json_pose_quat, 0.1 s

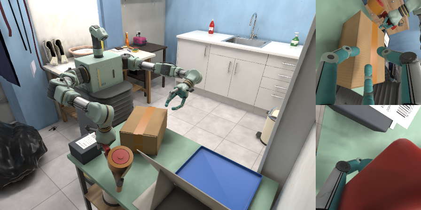R 561 -369 858, -19 11 -98, 8 99 9, 22, tips 0 1 136, -13 -10 91, 33 -19 83. L 648 4 980, -8 -89 -45, -4 -45 89, 40, tips 0 28 147, 24 -14 147, -25 -14 147. Base. Camera 1230 -787 1544, -56 66 -50, 76 65 1
{"right": {"position": [0.561, -0.369, 0.858], "rotation": [0.096, -0.035, -0.993, -0.051], "gripper": 0.022, "thumb": [0.000, 0.001, 0.136], "index": [-0.013, -0.010, 0.091], "middle": [0.033, -0.019, 0.083]}, "left": {"position": [0.648, 0.004, 0.980], "rotation": [0.522, 0.852, -0.037, -0.023], "gripper": 0.040, "thumb": [0.000, 0.028, 0.147], "index": [0.024, -0.014, 0.147], "middle": [-0.025, -0.014, 0.147]}, "base": [0.000, 0.000, 0.000]}

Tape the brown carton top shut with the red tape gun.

{"right": {"position": [0.574, -0.368, 0.827], "rotation": [0.083, -0.034, -0.995, -0.045], "gripper": 0.007, "thumb": [0.000, 0.004, 0.134], "index": [0.017, 0.010, 0.021], "middle": [-0.015, 0.009, 0.019]}, "left": {"position": [0.647, 0.005, 0.981], "thumb": [0.000, 0.028, 0.146], "index": [0.024, -0.015, 0.147], "middle": [-0.024, -0.015, 0.147]}}
